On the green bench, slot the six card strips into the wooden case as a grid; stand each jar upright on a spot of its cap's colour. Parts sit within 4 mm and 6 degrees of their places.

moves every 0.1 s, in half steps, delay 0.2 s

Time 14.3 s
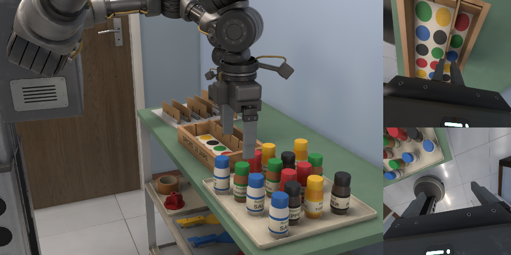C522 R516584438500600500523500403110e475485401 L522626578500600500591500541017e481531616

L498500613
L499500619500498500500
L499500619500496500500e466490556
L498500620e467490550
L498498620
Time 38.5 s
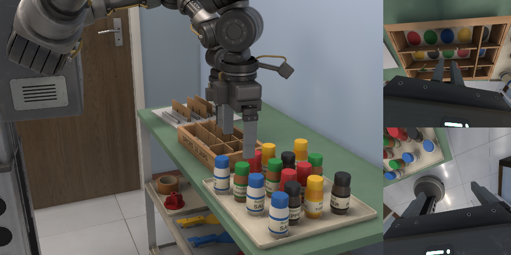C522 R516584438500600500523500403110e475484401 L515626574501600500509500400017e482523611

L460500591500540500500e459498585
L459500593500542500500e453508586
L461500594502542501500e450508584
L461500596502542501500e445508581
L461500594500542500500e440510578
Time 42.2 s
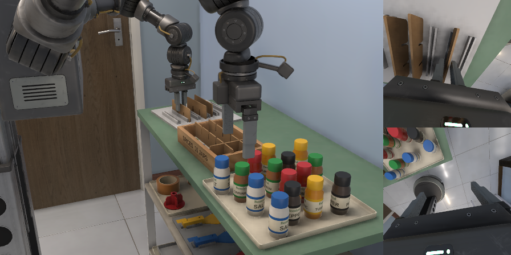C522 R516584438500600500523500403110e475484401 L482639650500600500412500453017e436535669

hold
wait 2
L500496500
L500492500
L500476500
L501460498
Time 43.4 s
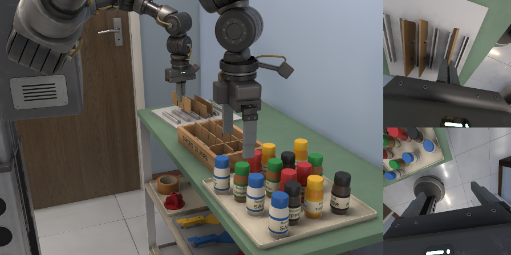C522 R516584438500600500523500403110e475484401 L483628649500600500413500450002e434530670

L530482429500464500500
L532494421499460502500
L535498418500460500500
L535500418500460500500
L535500418498458499500
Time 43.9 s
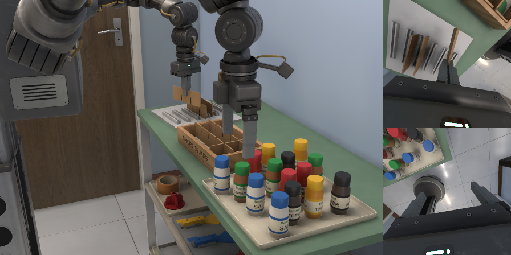C522 R516584438500600500523500403110e475484401 L488620636500600500427500432002e443526664

L534500419498458499500
L535500418500458500500e560494444
L533500416500458500500e561484435
L535498418500460500500e556488436
L535500418500460500500e551498436
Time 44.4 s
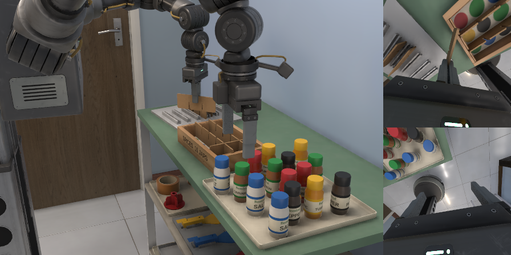C522 R516584438500600500523500403110e475484401 L498620613500600500459500409002e458527652

L535500418498458499500
L535500418498458499500
L533498416500458500500e546490422
L535498418500458500500e544490419
L535498418501458498500
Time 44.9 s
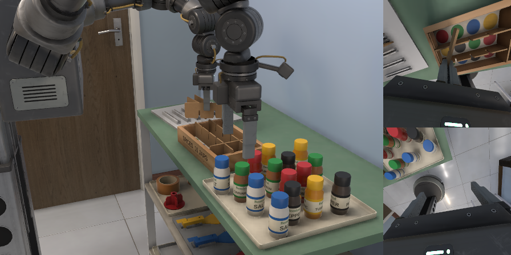C522 R516584438500600500523500403110e475484401 L507620592500600499495499400002e472527635

L531502423500462500500
L529502430500464500500
L525506443498470499500
L517508456498478499500e514500452
L510508473500486500500e510492463
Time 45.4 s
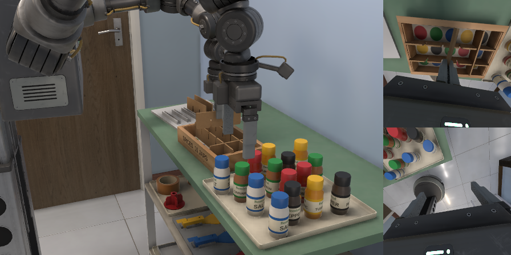C522 R516584438500600500523500403110e475484401 L516620572500600500529500404002e481528616

L507506486e505492477
L503506495
L501506498
hold
hold
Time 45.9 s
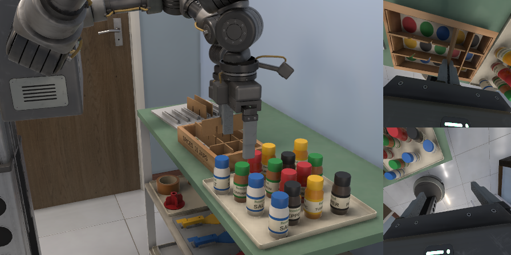C522 R516584438500600500523500403110e475484401 L518622565500600500540500408002e483527608

L499498502500498500500
hold
hold
L500500500
hold
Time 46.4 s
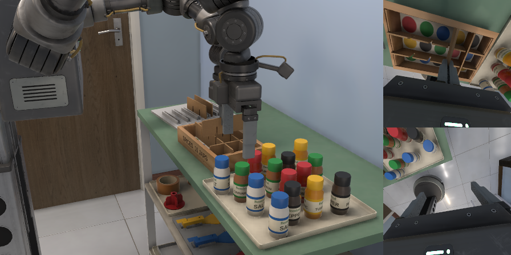C522 R516584438500600500523500403110e475484401 L518622565500600500541500409002e483528608

L500502500
L500504500
L500510500
L500518500
L499528502
L499534502
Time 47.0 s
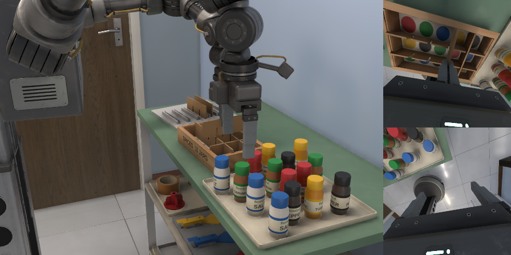C522 R516584438500600500523500403110e475484401 L518624565500600500541500409002e484528608

L498538499
L498540499
L500540500
L500536500
L500528500
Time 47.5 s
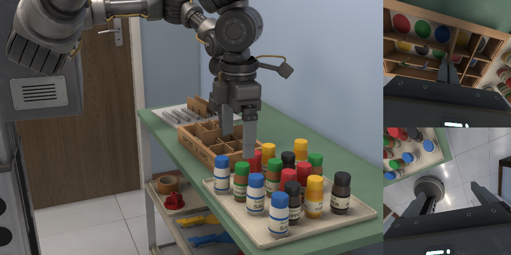C522 R516584438500600500523500403110e475484401 L518632565500600500541500409002e484534607

L500520500
L500516500
L500512500
L500512500
L499514502
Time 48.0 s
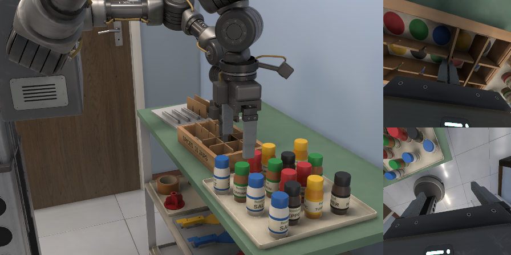C522 R516584438500600500523500403110e475484401 L518638565500600500541500409002e484539606

hold
hold
L499510502
L499504502501500498514
hold
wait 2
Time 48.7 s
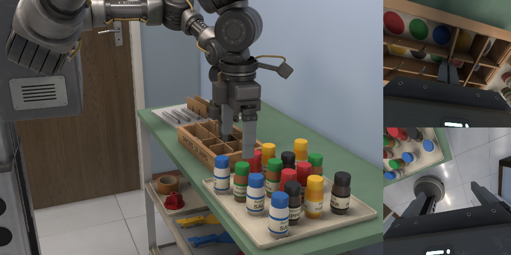C522 R516584438500600500523500403110e475484401 L518638565500600500541500409002e484539606

L500498500
hold
hold
hold
L500496500
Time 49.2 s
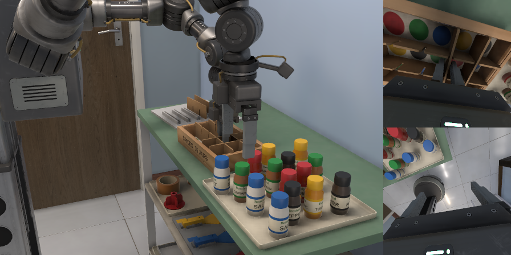C522 R516584438500600500523500403110e475484401 L518639565500600500541500409016e484539606

L500490500
L500478500
L500466500
L500458500
L500456500
L499460502
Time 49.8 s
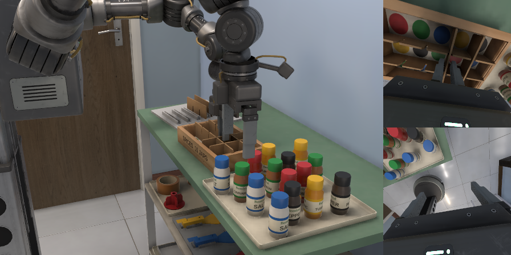C522 R516584438500600500523500403110e475484401 L518633565501600500541500409016e484537607

L499470502
L497484508499504502500
L496494517499508502500
L493500533500514500500e492484523
L490500548500522500500e488484537
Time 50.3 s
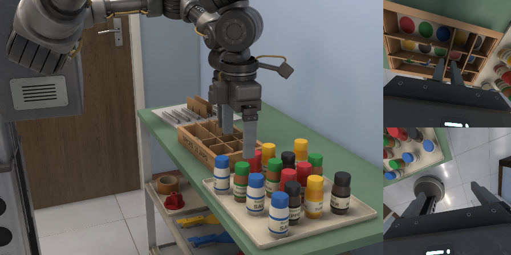C522 R516584438500600500523500403110e475484401 L518626566500600500539500408016e484531609

L485500567500530500500e481486555
L482500579500536500500e477488561
L481500588500538500500
L480500590500540500500
L479500591500542500500
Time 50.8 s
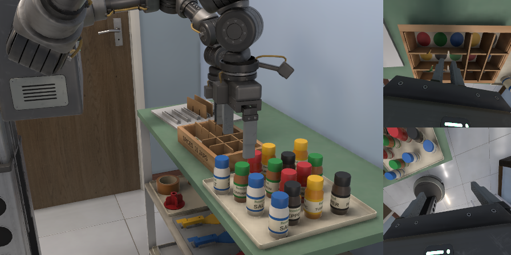C522 R516584438500600500523500403110e475484401 L515626581500600500516500401016e480527620

L479500591500542500500
L480500592500540500500
L480498592500540500500
L479500591500542500500
L479500591500542500500e457502555
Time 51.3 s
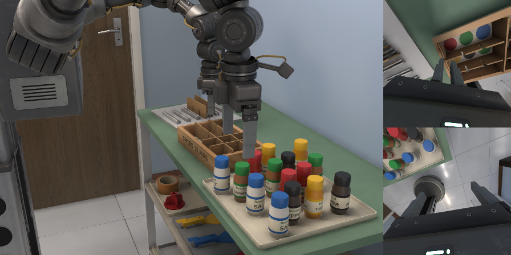C522 R516584438500600500523500403110e475484401 L510626604500600500480500402016e471524637

L479500591500542500500e456506553
L479500594502542501500e453514553
L480500592500542500500
L480500590500542500500e454510544
L479498591501542498500e454510542
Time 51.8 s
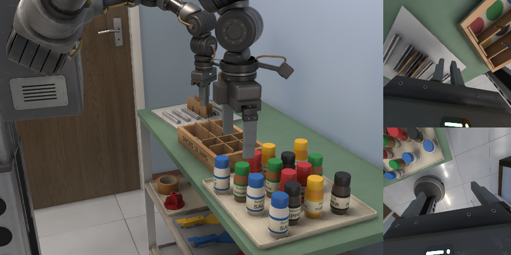C522 R516584438500600500523500403110e475484401 L504626628500600500446500416016e459524651

L478500588500540500500e457508537
L481500583500538500500e459514533
L484500576500534500500e466510526
L487500561502528501500e477504516
L490500541502520501500
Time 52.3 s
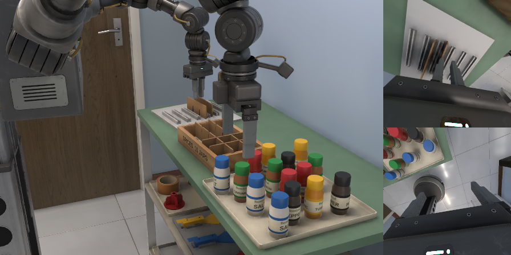C522 R516584438500600500523500403110e475484401 L500626648500600499422500437016e447527661

L495504523500512500500
L497508512501506498500
L498512506
L499514502
L500512500
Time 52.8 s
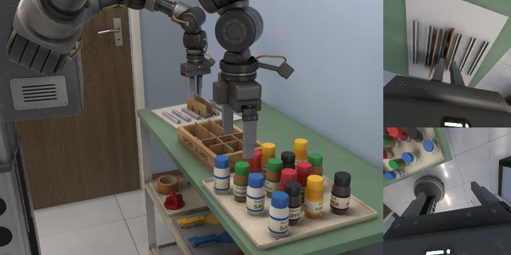C522 R516584438500600500523500403110e475484401 L498627658500600500413500451016e444528664

L501508498
L501504498
hold
hold
hold
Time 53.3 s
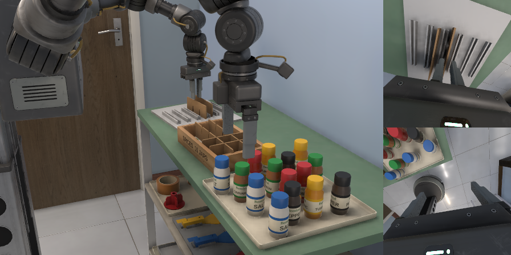C522 R516584438500600500523500403110e475484401 L498629658500600500413500451016e444530664

L500502500
L500506500
L500514500
L500524500
L500534500
L500538500
L500532500
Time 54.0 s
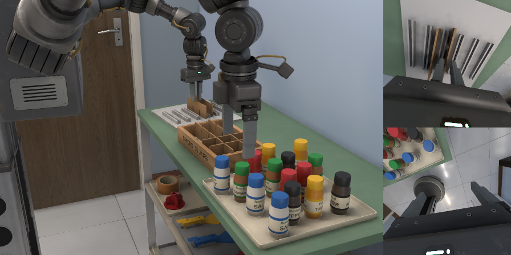C522 R516584438500600500523500403110e475484401 L498632658500600500413500451016e445531664

L501522498
L500510500
hold
hold
L500500500500500500484
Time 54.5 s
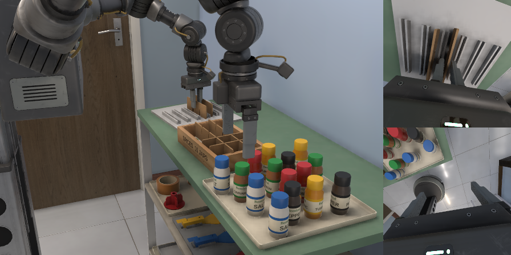C522 R516584438500600500523500403110e475484401 L498639658500600500413500451016e446536663

hold
hold
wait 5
L500496500
L500490500
L500476500
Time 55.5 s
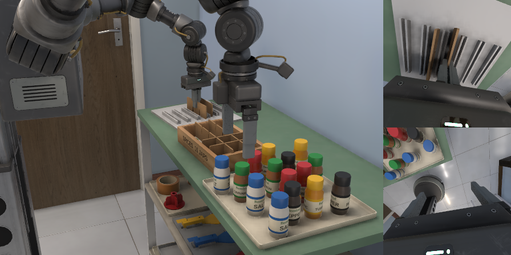C522 R516584438500600500523500403110e475484401 L498639658500600500413500451002e446536663

L499464497
L500452493499496502500
L502448487499492502500
L506452473500486500500
L508462458500480500500
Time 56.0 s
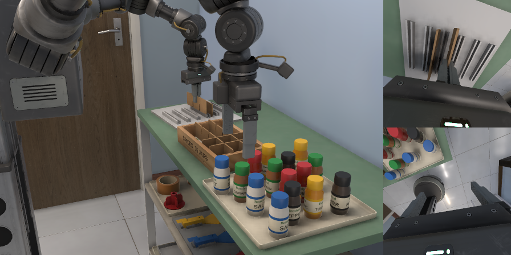C522 R516584438500600500523500403110e475484401 L498632658500600500414500450002e445532663

L511474443500470500500
L513488432500464500500
L513494425500460500500
L515496419500460500500
L514496421499460502500e535496472
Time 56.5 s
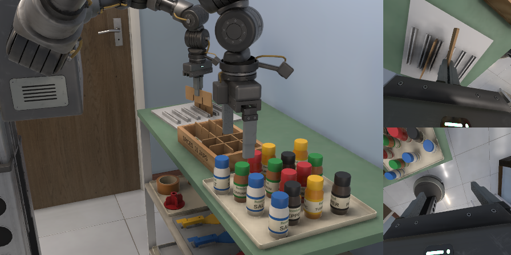C522 R516584438500600500523500403110e475484401 L500624648500600500424500435002e447528662

L515496419499460502500e537498469
L515494419500458500500
L515496419500458500500
L514496421500458500500
L515496422500458500500
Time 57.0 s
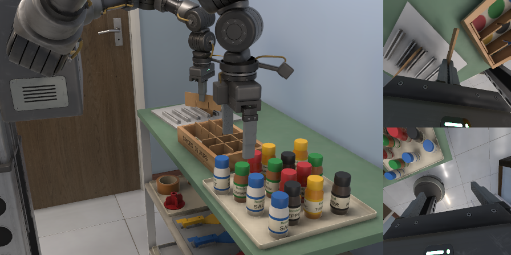C522 R516584438500600500523500403110e475485401 L504623626500600500454500411002e456528654

L515494422500458500500e542488451
L514496421498458499500e540486450
L514494421498458499500e538492449
L515496419500458500500e539500444
L516496420500458500500e538494441
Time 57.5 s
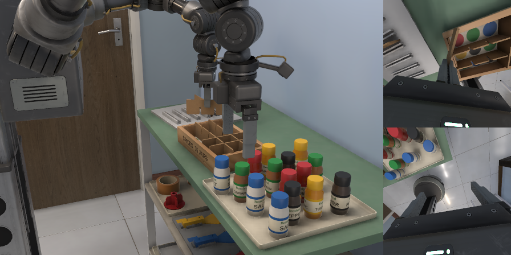C522 R516584438500600500523500403110e475484401 L508621605500600500490500401002e466528643

L515496422500460500500e536488437
L514496428498462499500
L511500436500466500500
L508502451500474500500
L507506464500482500500
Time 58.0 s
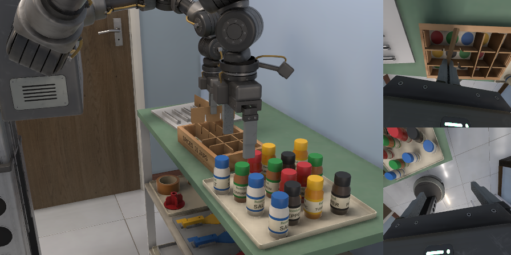C522 R516584438500600500523500403110e475484401 L511621585500600500526500403002e476527628

L504508479500488500500
L502508489500494500500
hold
L498502499
hold
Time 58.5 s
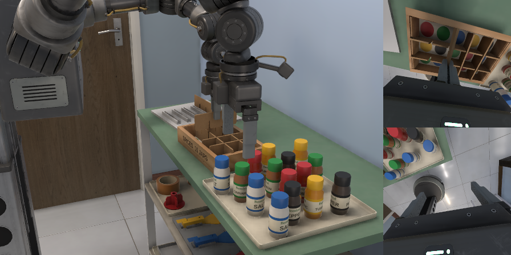C522 R516584438500600500523500403110e475484401 L513622577500600500540500409002e479529621

L500500500
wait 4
L500502500500498500500
L500506500
L502512501
L502522501
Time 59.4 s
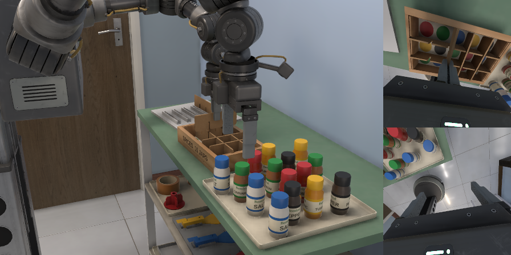C522 R516584438500600500523500403110e475484401 L513622577500600500541500409002e479529621

L500532500
L498538499
L499538502
L499540502
L500538500
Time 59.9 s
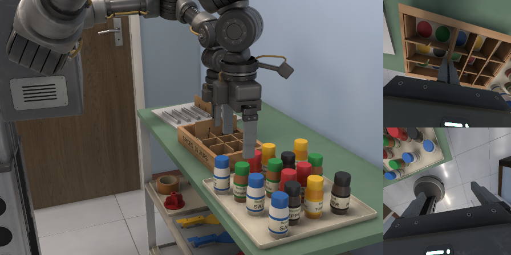C522 R516584438500600500523500403110e475484401 L513628577500600500541500409002e480534620

L500532500
L500526500
L500518500
L500514500
L500512500
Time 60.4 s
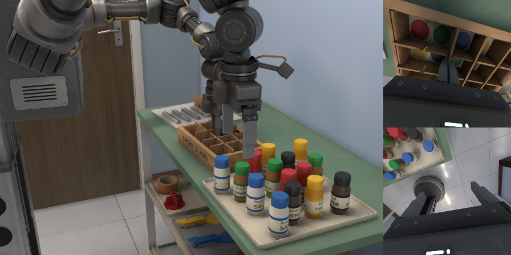C522 R516584438500600500523500403110e475484401 L513637577500600500541500409002e480540619

L500514500
L499516502
hold
hold
L501510503
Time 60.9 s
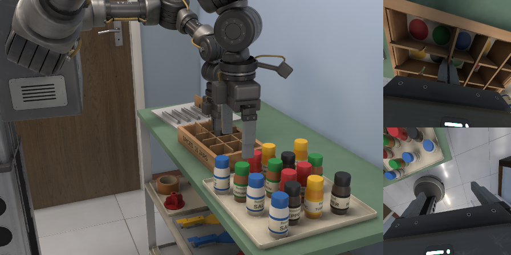C522 R516584438500600500523500403110e475484401 L513638576500600500541500409002e480541619

L501504503500500500514
hold
hold
hold
hold
hold
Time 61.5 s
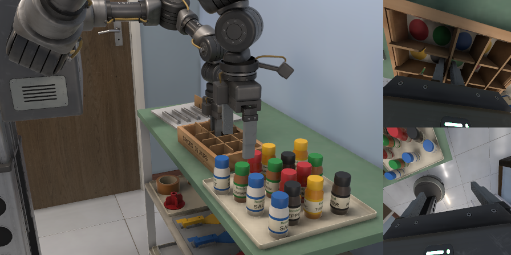C522 R516584438500600500523500403110e475484401 L513639577500600500541500409016e480541619

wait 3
L500496500
L500490500
L500478500
L498466499
L498458499
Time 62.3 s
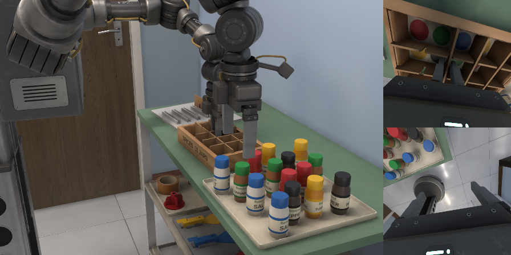C522 R516584438500600500523500403110e475484401 L513637577500600500541500409016e480540619

L500454500
L500460500e498468503
L499470502e498472503
L498484506500504500500
L499494516500508500500
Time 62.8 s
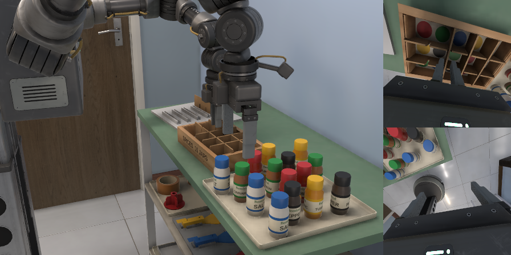C522 R516584438500600500523500403110e475484401 L513627577500600500541500409016e480534621

L496500531500514500500
L495500544500522500500
L494500561500530500500
L492500571500536500500
L492500578500538500500
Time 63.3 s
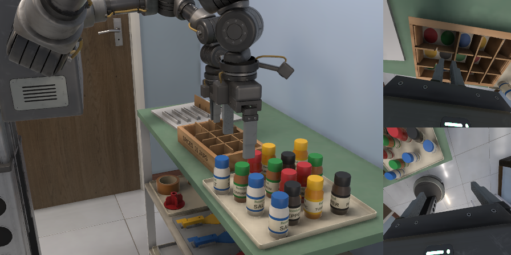C522 R516584438500600500523500403110e475484401 L513626582500600500532500405016e478531625

L493500581500540500500
L491500583500542500500
L491500583500542500500
L493500584500542500500e468484541
L493498584500540500500
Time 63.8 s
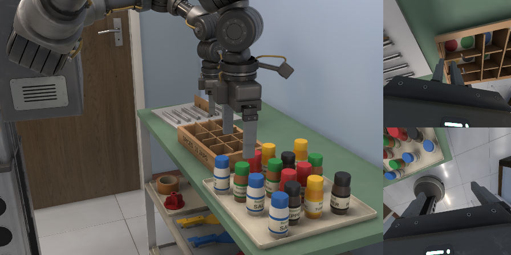C522 R516584438500600500523500403110e475484401 L510626604500600500495500400016e470528638

L491498583500542500500
L491500583500542500500
L493500581500542500500
L491500583500542500500e468506534
L491500583501542498500e470510531
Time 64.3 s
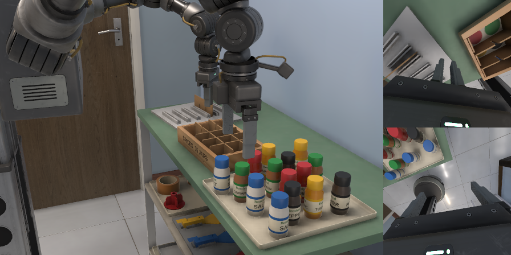C522 R516584438500600500523500403110e475484401 L509626625500600499459499409016e462525648

L491500583500540500500e471512529
L493500581500542500500e475510524
L491500583502542501500e475514524
L491500580503540499500e477514521
L492498574501538498500e479508517
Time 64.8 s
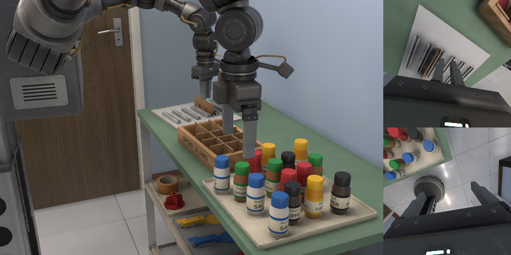C522 R516584438500600500523500403110e475484401 L507626646500600499429499430016e454527656

L493500562500532500500e484506513
L496500550500526500500e489512510
L497502534500516500500
L499506521500510500500
L500508507
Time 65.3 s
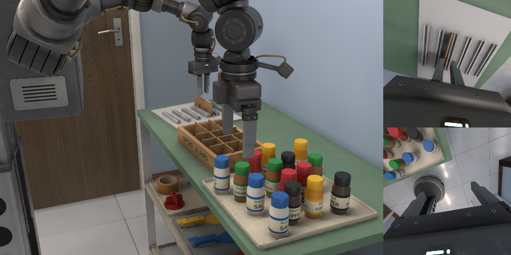C522 R516584438500600500523500403110e475484401 L505626661500600500413500451016e449530660

L501512503
L500514500
L500512500
hold
L500502500
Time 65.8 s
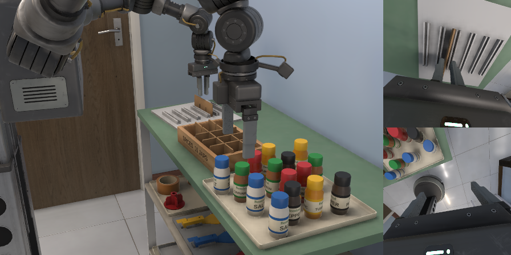C522 R516584438500600500523500403110e475485401 L505629664500600499411500455016e449532660

hold
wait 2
L500504500
L500508500
L500516500
L500524500
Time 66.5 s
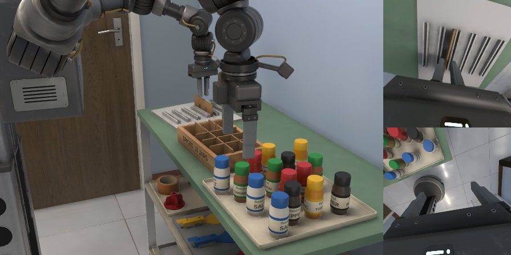C522 R516584438500600500523500403110e475485401 L505630664500600500411500455016e450532660

L499534502
L499536502
L499532502
L500520500
hold
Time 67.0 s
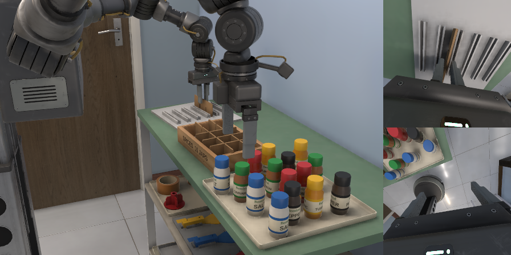C522 R516584438500600500523500403110e475485401 L505637664500600500411500455016e451537659

L500502500
hold
L500500500500500500484
hold
hold
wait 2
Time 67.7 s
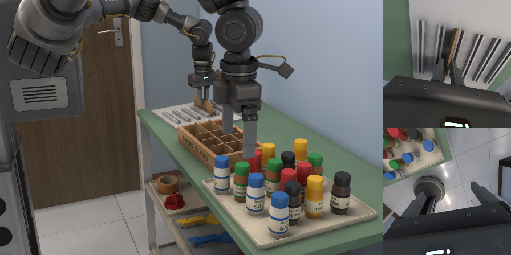C522 R516584438500600500523500403110e475485401 L505639665500600500411500455016e451539659

hold
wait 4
L500496500
L500492500
L500478500
L498464499
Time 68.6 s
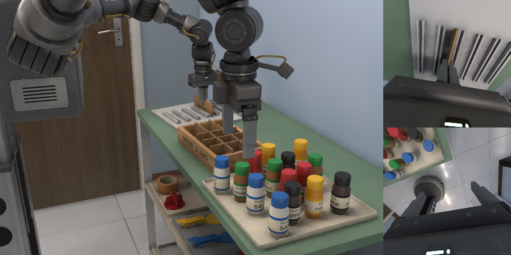C522 R516584438500600500523500403110e475485401 L505639665500600500411500455002e451538659

L499450494500498500500
L499446487500494500500
L500452474502486501500
L501462462500478500500
L502476449500470500500
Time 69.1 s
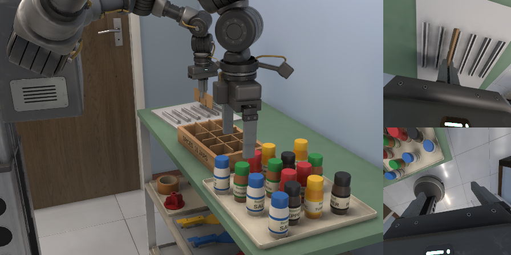C522 R516584438500600500523500403110e475485401 L505631664500600500411500454002e449533660

L503488440499464502500
L504494431499462502500
L504496428500460500500
L502496427500458500500
L502496427500458500500
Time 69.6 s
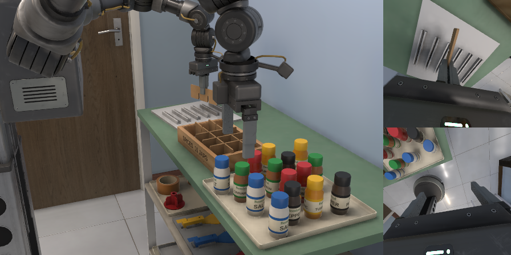C522 R516584438500600500523500403110e475485401 L505623650500600500427500432002e450530660

L502496427500458500500e521494483
L502496427498460499500e524484478
R500500500 L504494428497458501500e525486476
L504494428499458502500
L504496428500458500500
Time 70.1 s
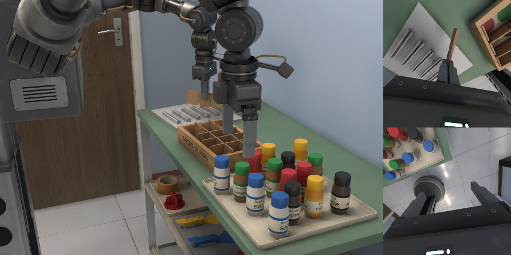C522 R516584438500600500523500403110e475484401 L506623632500600500456500410002e455530655

L504496428500458500500e531490467
L502496427500458500500e533488464
L502494427500458500500e531494463
L502496427500460500500e531496460
L503496430500460500500e532486454
